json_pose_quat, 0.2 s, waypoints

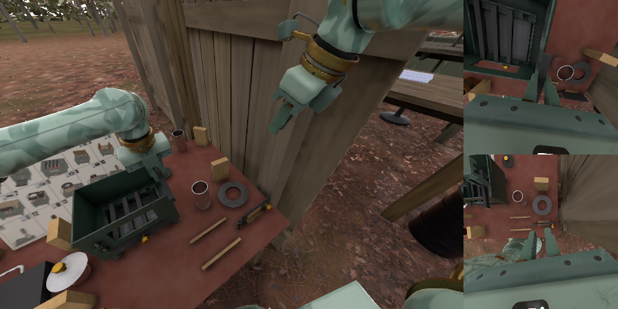R 408 -200 421, 30 16 -94, 48 -88 0, 18. L 510 90 243, 1 -4 -100, 31 -95 5, 14. Base. Head -17 43. Camera 171 -25 597, 70 -22 -68, -30 -96 0
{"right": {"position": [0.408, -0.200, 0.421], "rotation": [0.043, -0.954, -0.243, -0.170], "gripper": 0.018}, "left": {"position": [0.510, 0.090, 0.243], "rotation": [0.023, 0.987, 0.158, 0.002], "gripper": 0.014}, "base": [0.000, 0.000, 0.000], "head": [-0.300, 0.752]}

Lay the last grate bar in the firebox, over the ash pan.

{"right": {"position": [0.408, -0.200, 0.420]}, "left": {"position": [0.536, 0.133, 0.263], "rotation": [0.000, 0.987, 0.159, 0.002], "gripper": 0.000}}
